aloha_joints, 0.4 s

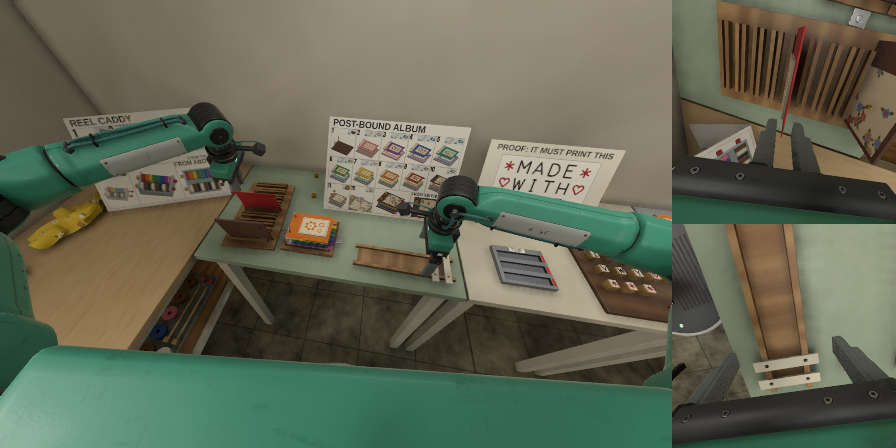R joints 76 53 -88 122 -103 87 -13, 478 -219 865, 2 0 -100, 99 -13 2, 110. L joints 89 54 -91 101 76 -86 135, 636 330 946, 20 12 -97, -98 5 -20, 18. Torso joints 602. Camera 132 5 1388, 64 4 -77, 6 -100 0
[1.556, 0.943, -1.580, 1.758, 1.327, -1.495, 2.362, 0.16, 1.327, 0.921, -1.534, 2.124, -1.800, 1.511, -0.235, 1.00, 0.602]

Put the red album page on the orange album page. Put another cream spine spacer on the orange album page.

[1.555, 0.941, -1.580, 1.755, 1.327, -1.495, 2.359, 0.16, 1.293, 1.045, -1.541, 2.147, -1.823, 1.472, -0.325, 1.00, 0.602]
